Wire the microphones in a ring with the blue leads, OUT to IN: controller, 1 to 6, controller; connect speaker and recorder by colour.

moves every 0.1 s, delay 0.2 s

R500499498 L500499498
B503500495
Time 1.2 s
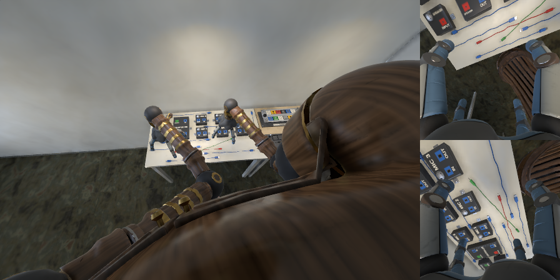C561 R528728394500600500411500454195t500390679i609500679m500609679r391500679e585663306 L432703357500600500589500546195t500610679i610500679m500390679r390500679e498639276

B510498484
B520497469
L499501502 B530495455
B537493444
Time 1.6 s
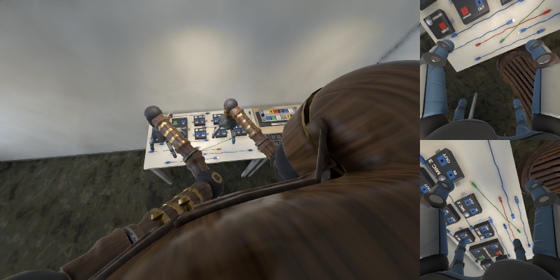C561 R528728395500600500411500454195t500390679i609500679m500609679r391500679e585663308 L432703358500600500589500546195t500610679i610500679m500390679r390500679e498639277

B541492437
B543492435
B542492436
B537493442
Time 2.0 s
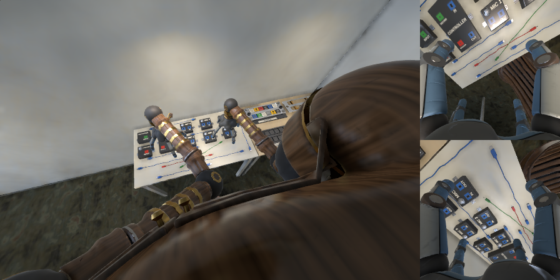C561 R529729394500600499411500454195t500390679i609500679m500609679r391500679e585662306 L432703357500600499589500546195t500610679i610500679m500390679r390500679e498639274

R500497496 B530494451
B522496464
B513498479
hold
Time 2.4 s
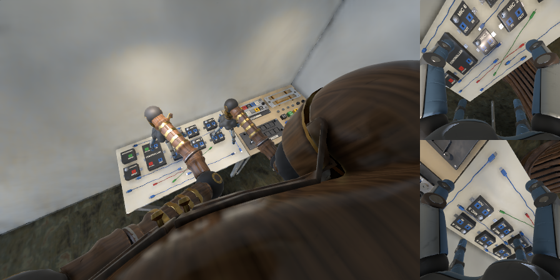C561 R529729393500600499411499454195t500390679i609500679m500609679r391500679e585663304 L432703356500600499589500546195t500610679i610500679m500390679r390500679e498639273

hold
hold
hold
hold
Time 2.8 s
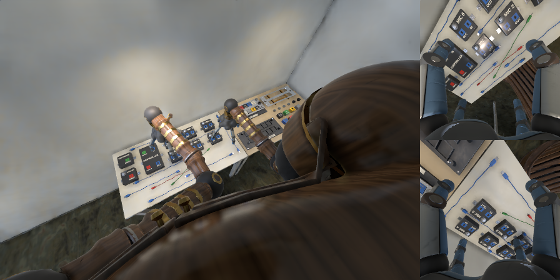C561 R528728393500600500411500454195t500390679i609500679m500609679r391500679e585663306 L431703356500600500589500546195t500610679i610500679m500390679r390500679e498639276

hold
hold
hold
hold
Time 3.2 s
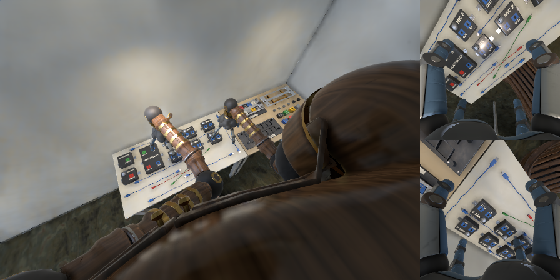C561 R528729394500600500411500454195t500390679i609500679m500609679r391500679e585662307 L432703357500600500589500546195t500610679i610500679m500390679r390500679e498639277

hold
L499499499
L496498502501501500500
L491495504502501501500e493502504
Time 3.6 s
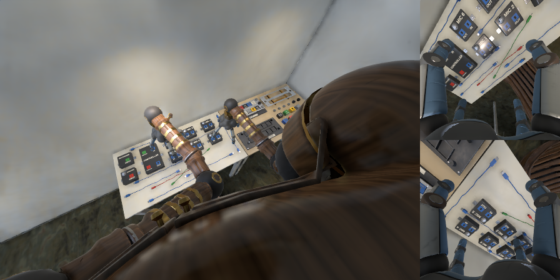C561 R528728394500600500411500454195t500390679i609500679m500609679r391500679e585663306 L431703357500600500589500546195t500610679i610500679m500390679r390500679e498639276

L487492507503502502500e489505504
L483490509504503502500e486506505
L479488510504504502500e483507507
L475487511505505503500e479509507
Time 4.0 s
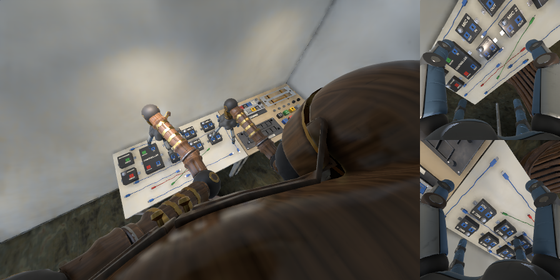C561 R528729394500600500411500454195t500390679i609500679m500609679r391500679e585663306 L427701360498600503590500544195t500610679i610500679m500390679r390500679e495640277

L473485513506506503500e477510506
L471484513506507504500e474511505
L470484512506509504500e472512503
L471484511506510505500e471513502
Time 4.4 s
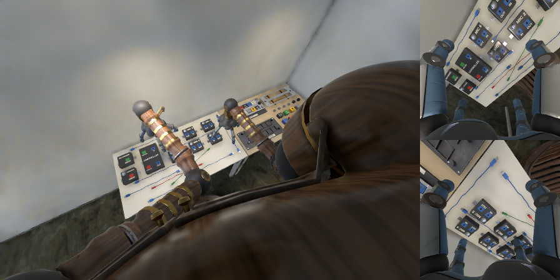C561 R528728394500600500411500454195t500390679i609500679m500609679r391500679e585663306 L416694366494599510593502536195t500610679i610500679m500390679r390500679e487644279

L472485510506510505500e470513500
L473486508505511505500e468514498
L475488505504512506500e468514495
L479492502503513505500e469514493
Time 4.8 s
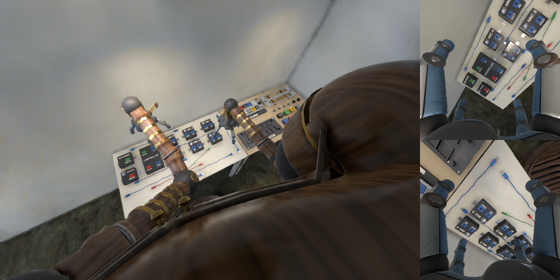C561 R529728394500600500411500454195t500390679i609500679m500609679r391500679e586663306 L405689371490598518597506524195t500610679i610500679m500390679r390500679e474650280

L482495500503513505500e469514491
L485498498502514505500e470514489
L489501496501514504500e472513487
L492505493500514503500e473512486
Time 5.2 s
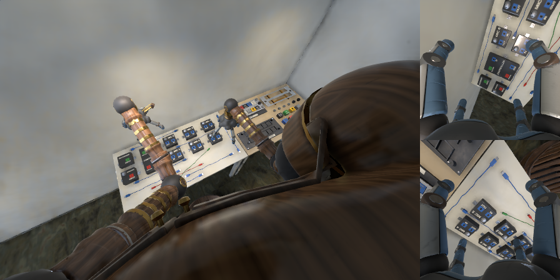C561 R529728394500600500411500454195t500390679i609500679m500609679r391500679e586663306 L394685374485596525599515502195t500610679i610500679m500390679r390500679e460656277

L494508489499514504500e476512483
L495511486498514504500e478512481
L497513485498514504500e480511480
L499515484498513503500e483509480
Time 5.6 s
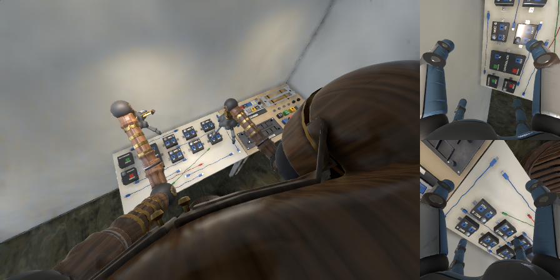C561 R529728394500600500411500454195t500390679i609500679m500609679r391500679e586663306 L391687371485595526596521480195t500610679i610500679m500390679r390500679e449662269

L502515484497512502500e487508482
L504514485497511501500e489507484
L505513486498509501500e491506486
L505512487498507500500e493504487
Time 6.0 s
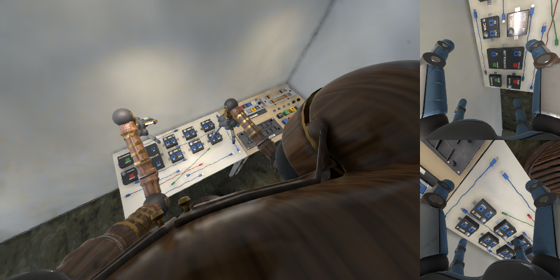C561 R529728394500600500411500454195t500390679i609500679m500609679r391500679e586662306 L392694365485596525589524461195t500610679i610500679m500390679r390500679e441667260

L504510488498506500500e495503491
L503507491498505500500e497502494
L502505493499504500500
L501502496
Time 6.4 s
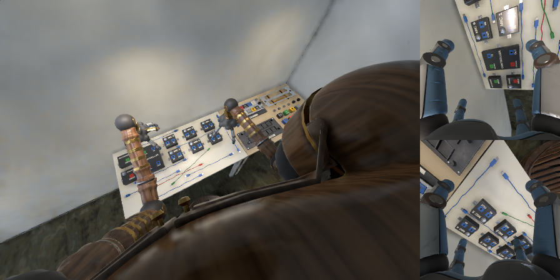C561 R529728394500600500411500454195t500390679i609500679m500609679r391500679e586662306 L394699360487596523584523450195t500610679i610500679m500390679r390500679e438669253

L500500498500500499500
hold
hold
hold
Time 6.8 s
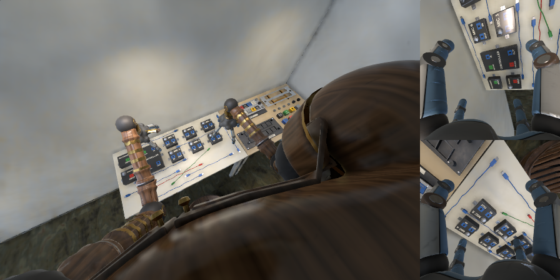C561 R529728394500600500411500454195t500390679i609500679m500609679r391500679e586663307 L395700359488597523583522448195t500610679i610500679m500390679r390500679e438670251

hold
L499499497
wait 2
L500499498
hold
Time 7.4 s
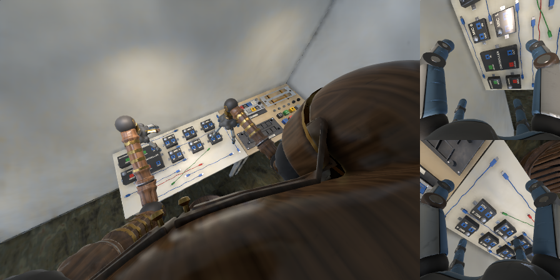C561 R529728394500600500411500454195t500390679i609500679m500609679r391500679e586663306 L395700358488597523583522448195t500610679i610500679m500390679r390500679e438670251

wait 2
L500498499
L500497501501501500500
L501495502501503500500
L501493503501503500500e496498505
L502492504501503500500e495498505
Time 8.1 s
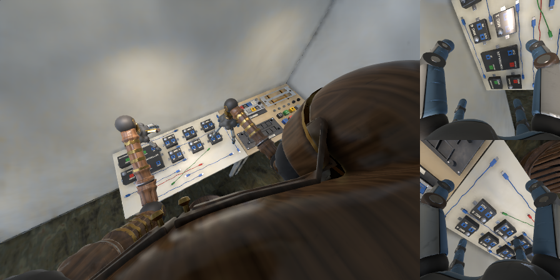C561 R529728394500600500411500454195t500390679i609500679m500609679r391500679e586663306 L395700359488596524582523447195t500610679i610500679m500390679r390500679e438670251

L502491505501504501500e495498506
L503490506501505501500e495498507
L502488506502506500500e494497507
L502487507502506500500e493497507
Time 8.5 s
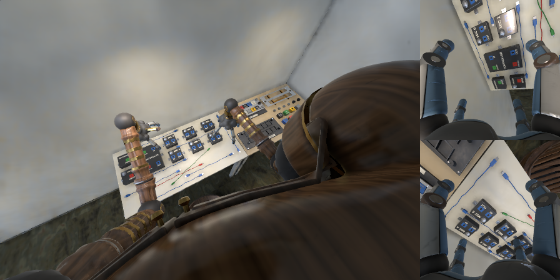C561 R529728394500600500411500454195t500390679i609500679m500609679r391500679e586662306 L396696362489596525578524443195t500610679i610500679m500390679r390500679e436669253

L502486507502507501500e492497508
L503485507502507501500e492497508
L503485507502508502500e491496508
L502485506501508502500e489496508
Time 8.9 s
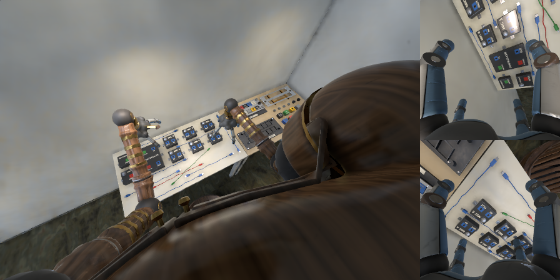C561 R529728394500600500411500454195t500390679i609500679m500609679r391500679e586663306 L397690366491595529572527436195t500610679i610500679m500390679r390500679e433668255

L501484506501509502500e488496508
L501484506502509502500e487496507
L501485504501509502500e486496506
L500486503501510503500e485496506
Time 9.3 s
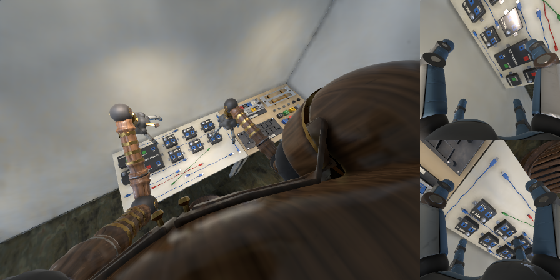C561 R529728394500600500411500454195t500390679i609500679m500609679r391500679e586663306 L398684370491594532562530428195t500610679i610500679m500390679r390500679e429667258

L500486502501510503500e484496505
L500487501500510503500e483495505
L499489499499510503500e483495504
L498491498499510504500e483495502
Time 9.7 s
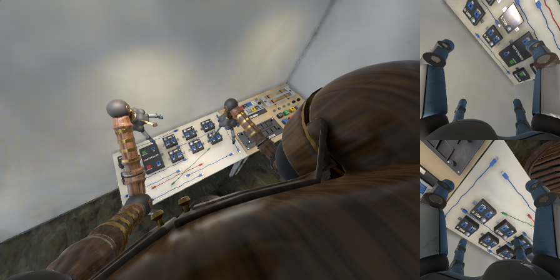C561 R529728394500600500411500454195t500390679i609500679m500609679r391500679e586663306 L399678372492594534549534420195t500610679i610500679m500390679r390500679e423666259

L498492497499510504500e482496501
L498494495499510503500e482496500
L498495494498509503500e482496499
L497496493498509504500e483495499
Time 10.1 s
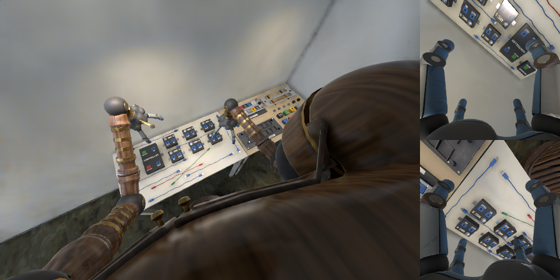C561 R529728394500600500411500454195t500390679i609500679m500609679r391500679e586662306 L398674371491594534533535412195t500610679i610500679m500390679r390500679e416664260

L497498492498509504500e483496498
L497500491497509503500e483496497
L496501490497508503500e484496497
L496502490497508503500e485496497
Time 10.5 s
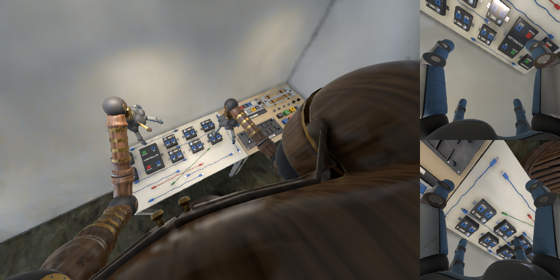C561 R529728394500600500411500454195t500390679i609500679m500609679r391500679e586662306 L398673369490594532519533408195t500610679i610500679m500390679r390500679e409663258

L497503489497507502500e485496496
L497503489497506502500e486496496
L497504489497506502500e488496497
L498504490496506502500e489496497
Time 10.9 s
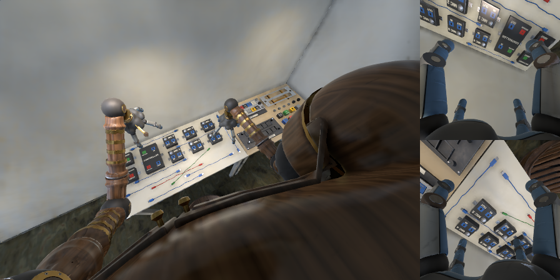C561 R529728394500600500411500454195t500390679i609500679m500609679r391500679e586663306 L396675365489595529506529405195t500610679i610500679m500390679r390500679e403662255

L497503491497505502500e489496498
L497503491497504501500e491497497
L498503492498503501500e493498498
L499503493498502501500e493498498
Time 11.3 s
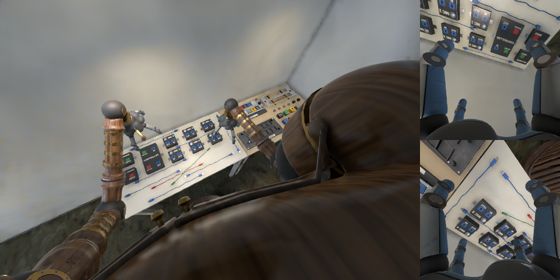C561 R529729394500600500411500454195t500390679i609500679m500609679r391500679e586662306 L395677361488596525497525403195t500610679i610500679m500390679r390500679e398661253

L499502494499502500500e494498499
L499500496499502500500
L499500497
hold
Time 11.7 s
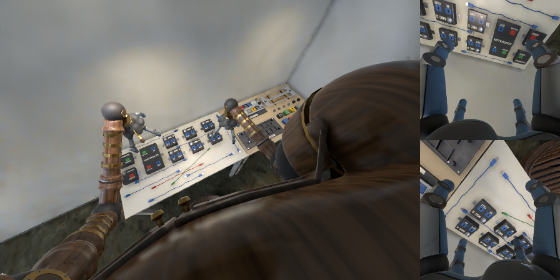C561 R529728394500600500411500454195t500390679i609500679m500609679r391500679e586663306 L395678359488597523493523403195t500610679i610500679m500390679r390500679e396660251

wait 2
L500499499
L500498500
L500498501501502500500
L500497503502503501500e493496502
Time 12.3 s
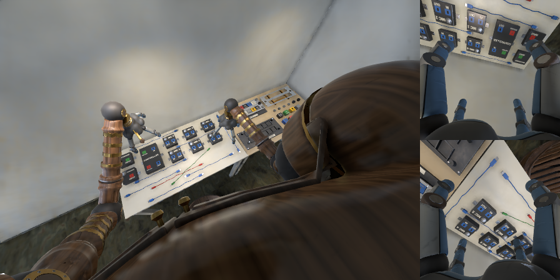C561 R529728394500600500411500454195t500390679i609500679m500609679r391500679e586663306 L395678358488597523493522403195t500610679i610500679m500390679r390500679e396660251

L501495505502504502500
L502494507502506502500e489493504
L503494509503507502500e486491504
L502493510503508502500e484490504
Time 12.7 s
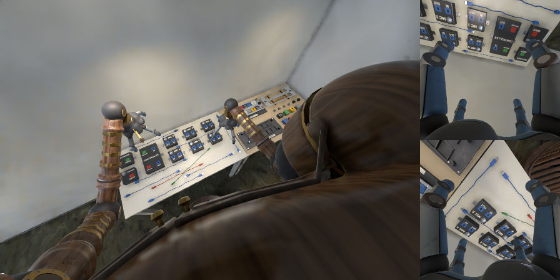C561 R529728394500600500411500454195t500390679i609500679m500609679r391500679e586663306 L395677361487596525489524404195t500610679i610500679m500390679r390500679e394659252

L503493510503509502500e483489504
L503493510504510503500e481488503
L504494510503512503500e479487503
L505495509503513503500e478485503
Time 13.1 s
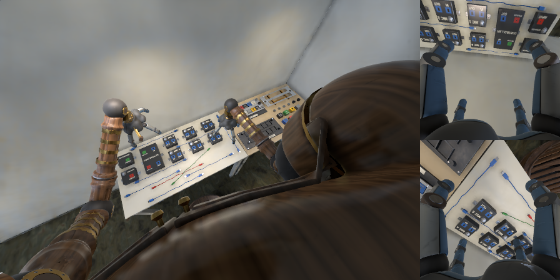C561 R529729394500600500411500454195t500390679i609500679m500609679r391500679e586663306 L396674365487595530478526406195t500610679i610500679m500390679r390500679e387655253

L504497508503513503500e476483502
L504499506502513503500e475481501
L504501504502514504500e474479500
L503504502501514504500e473478499
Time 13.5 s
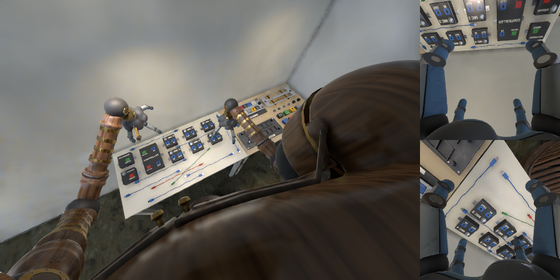C561 R529728394500600500411500454195t500390679i609500679m500609679r391500679e586663306 L399672371488592537457529414195t500610679i610500679m500390679r390500679e377649254

L502507498500514503500e473477498
L500510494499514503500e473475496
L497513491498514503500e473474494
L495516487497513502500e473473493
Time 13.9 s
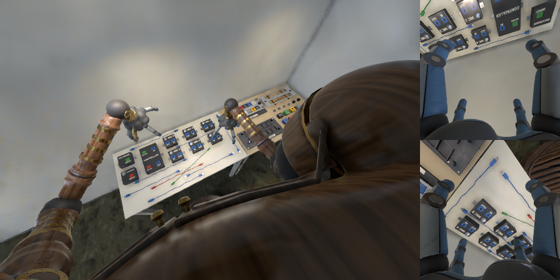C561 R529728394500600500411500454195t500390679i609500679m500609679r391500679e586663306 L400674373490591540438526426195t500610679i610500679m500390679r390500679e366639253

L493519483496512502500e474472492
L490521479496512502500e475470491
L486523475495511502500e475469489
L483524471494510501500e477469489
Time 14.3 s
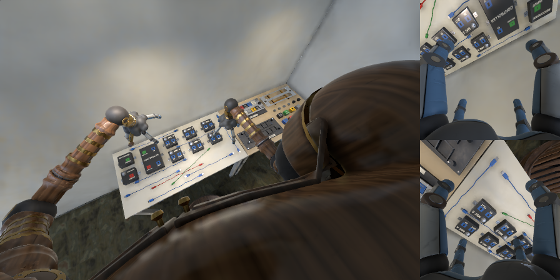C561 R529728394500600500411500454195t500390679i609500679m500609679r391500679e586663306 L399682368494592538424520439195t500610679i610500679m500390679r390500679e354628249

L481524468493509501500e478469488
L478524465493508500500e480468487
L475524462493506500500e481468486
L473523459492505500500e483468486
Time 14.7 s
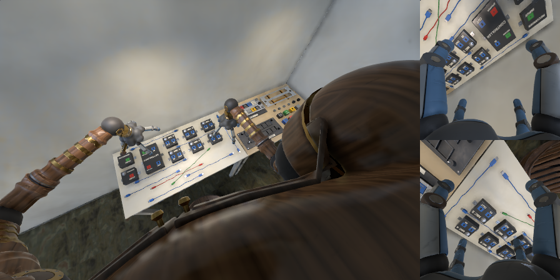C561 R529728394500600500411500454195t500390679i609500679m500609679r391500679e586663306 L393692358496595532415514449195t500610679i610500679m500390679r390500679e344614243

L473521457492504500500e485469487
L472519457493503500500e487470486
L472517456493502499500e489472486
L471515456493501499500e490472487
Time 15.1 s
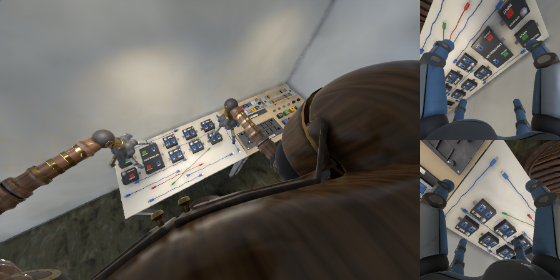C561 R529728394500600500411500454195t500390679i609500679m500609679r391500679e587663306 L380704338498598521410508456195t500610679i610500679m500390679r390500679e336600236

L473513456493500500500e492474490
L474510458494500500500e493475489
L476508460495500499500e494475489
L478507462495499499500e496480492
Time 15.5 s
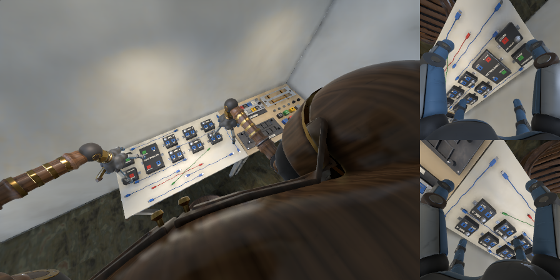C561 R529728394500600500411500454195t500390679i609500679m500609679r391500679e587663307 L369711321499599513409505458195t500610679i610500679m500390679r390500679e332588228

L480505466495498500500e497483494
L482503469496498500500e497483493
L485502473497499500500e498486494
L488501477497499500500e499490496
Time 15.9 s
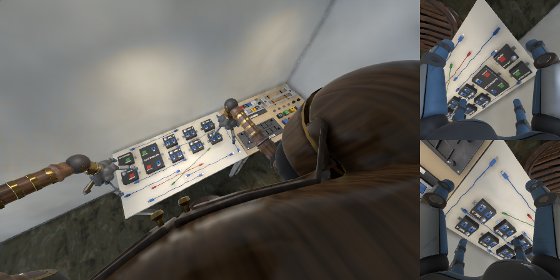C561 R529728394500600500411500454195t500390679i609500679m500609679r391500679e587663307 L357715302500600505410502456195t500610679i610500679m500390679r390500679e330578223

L491500482e499490498
L494500487498499500500
L497500492
hold
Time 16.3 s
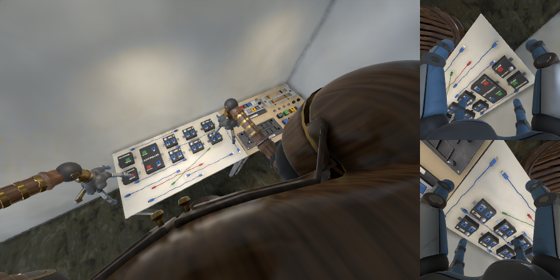C561 R529728394500600500411500454195t500390679i609500679m500609679r391500679e587663307 L351716292500600501411501455195t500610679i610500679m500390679r390500679e329573219

hold
hold
hold
hold
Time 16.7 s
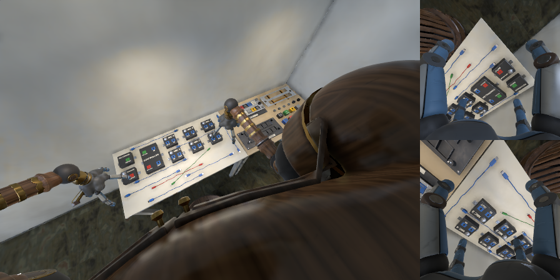C561 R529728394500600500411500454195t500390679i609500679m500609679r391500679e587663307 L350716290500600500411500454195t500610679i610500679m500390679r390500679e329572218

L502499500
L503499500
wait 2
R502499499
R507494497
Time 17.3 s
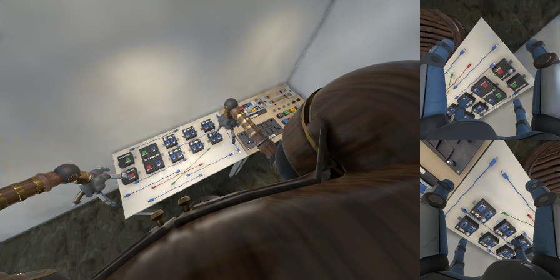C561 R529728394500600500411500454195t500390679i609500679m500609679r391500679e587663307 L351716290500600500411500454195t500610679i610500679m500390679r390500679e329572219

R514487493 Lt500497500i497500500m500503500r503500500e501508496
R523479489 Lt500492500i491500500m500509500r509500500e501511490
R527474487e524492492 L502499499501500501500t500488500i488500500m500512500r512500500e501511492
R524477489500500500500e530486500 Lt500490500i489500500m500511500r511500500e501507497
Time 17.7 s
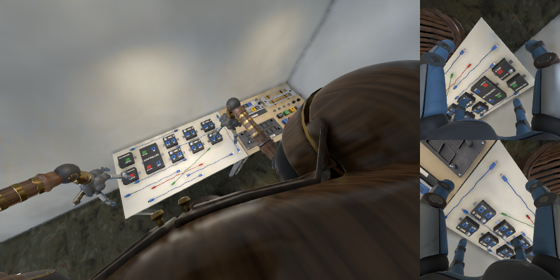C561 R533725392500600500411500454195t500390679i609500679m500609679r391500679e589663305 L351716290500600500411500454195t500608679i608500679m500392679r392500679e329573217

R517485493e527484505 Lt500492500i489500500m500511500r511500500
R508494496e515490506 L501499500t500495500i489500500m500511500r511500500
Lt500495500i489500500m500511500r511500500
Lt500494500i489500500m500511500r511500500
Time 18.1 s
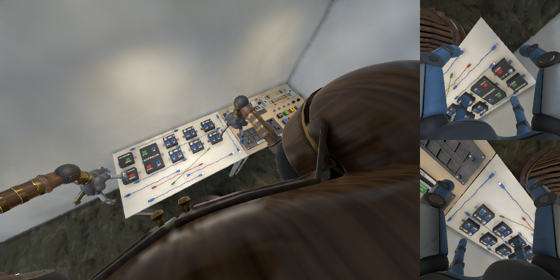C561 R542716389500600501411500454195t500390679i609500679m500609679r391500679e600658303 L350716290500600501411500454168t500595679i593500679m500407679r407500679e329576215

R501499500 Lt500493500i489500500m500511500r511500500
Lt500492500i489500500m500511500r511500500
Lt500491500i488500500m500512500r512500500
R503499498 Lt500491500i488500500m500512500r512500500
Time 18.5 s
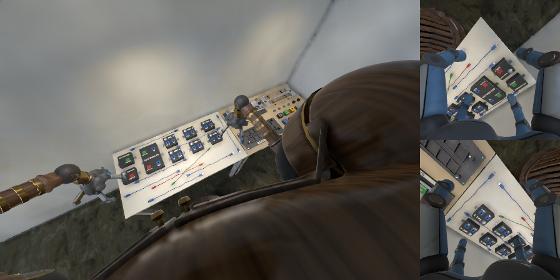C561 R542716389500600500411500454195t500390679i609500679m500609679r391500679e601657303 L351716290500600500411500454147t500587679i579500679m500421679r421500679e329576215

R503499498 L501499499t500491500i488500500m500512500r512500500
L501499499t500491500i488500500m500512500r512500500
Lt500491500i488500500m500512500r512500500
Lt500489500i488500500m500512500r512500500
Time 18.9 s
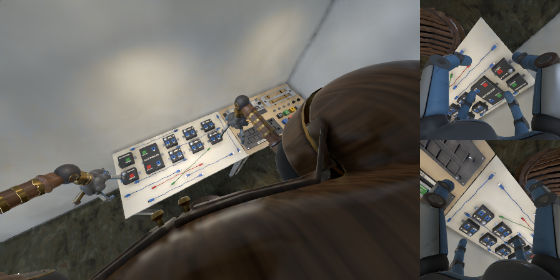C561 R542716388500600500411500454195t500390679i609500679m500609679r391500679e601657303 L350716290500600501411500454121t500576679i565500679m500435679r435500679e329576215

R501499499 Lt500488500i487500500m500513500r513500500
Lt500488500i487500500m500513500r513500500
Lt500487500i487500500m500513500r513500500
Lt500487500i487500500m500513500r513500500
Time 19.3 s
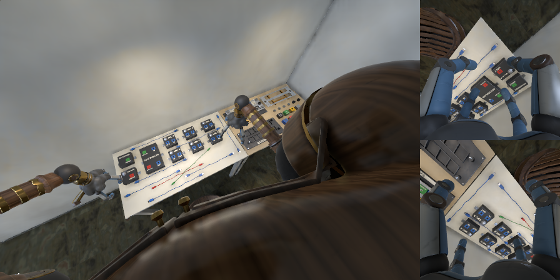C561 R542716388500600500411500454195t500390679i609500679m500609679r391500679e601657303 L351716290500600500411500454093t500562679i551500679m500449679r449500679e329576214

L501499499t500487500i487500500m500513500r513500500
Re500502503 Lt500487500i487500500m500513500r513500500e500502502
Lt500487499i494500499m500506499r506500499
R501499499e500505504 Lt500487499i494500499m500506499r506500499e500502501
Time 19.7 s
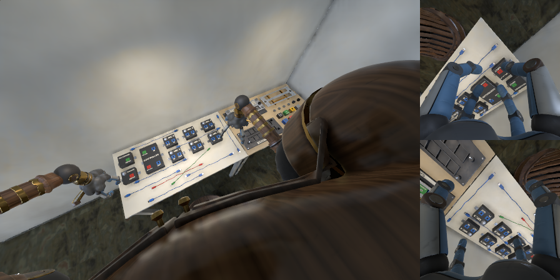C561 R542716388500600500411500454195t500390679i609500679m500609679r391500679e601657303 L351716290500600500411500454062t500546679i536500679m500464679r464500679e329576214

Re500507504 L501498499t500493500i497500499m500503499r503500499e499502501
Lt500491495i482500492m500518492r518500492e499502500
R501499499 Lt500498500i499500500m500501500r501500500
Re500506504 Lt500497499i497500499m500503499r503500499e500504501
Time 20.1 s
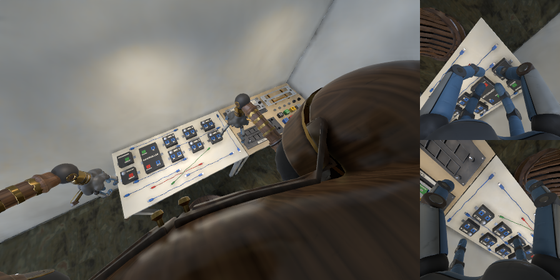C561 R542713388500600500411500454195t500390679i609500679m500609679r391500679e602656303 L351713290500600500411500454042t500533679i529500679m500471679r471500679e329574214

Re500508505 Lt500486494i484500491m500516491r516500491e500504500
Re500511505 Lt500501501i504500502m500496502r496500502e499505500
Re500511506 Lt500499500i498500499m500502499r502500499e499503500
Re501512507 Lt500491496i487500493m500513493r513500493e499504500
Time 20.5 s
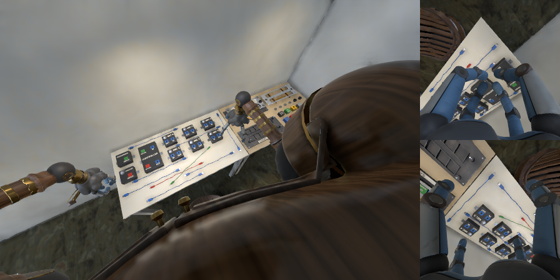C561 R542708388500600500411500454195t500390679i609500679m500609679r391500679e602655304 L351708290499600501411500454017t500522674i515500672m500485672r485500672e329570213

Re501513507 Lt500502503i508500504m500492504r492500504e500504500
Re500513507 Lt500505504e500504500
Re501513508 Le500505499
Re501514509 Le500505499
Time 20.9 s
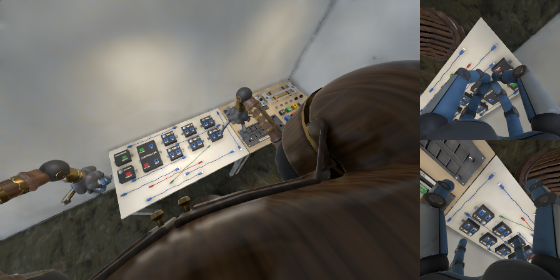C561 R542702388500600500411500454195t500390679i609500679m500609679r391500679e603654306 L350702290499600501411500454019t500522676i516500674m500483674r484500674e328565212

R501499499e501515509 Le500505499
Re500515509 Li501500500m500499500r499500500e500505499
Re500515510 Le501505499
Re501515511 Le501506499
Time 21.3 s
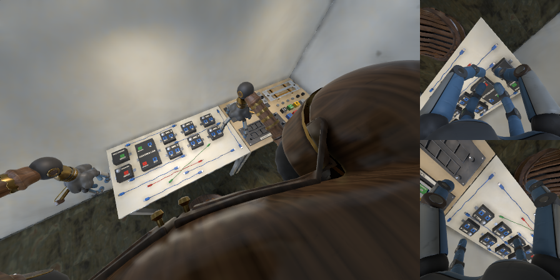C561 R542695388500600500411500454195t500390679i609500679m500609679r391500679e604653309 L351695290499600501411500454035t500528679i527500679m500473679r473500679e328560211

Re504513512 Le501506499
Re509508514 Le501506499
Re513504516 Le502506498
Re515501517 Le502506499
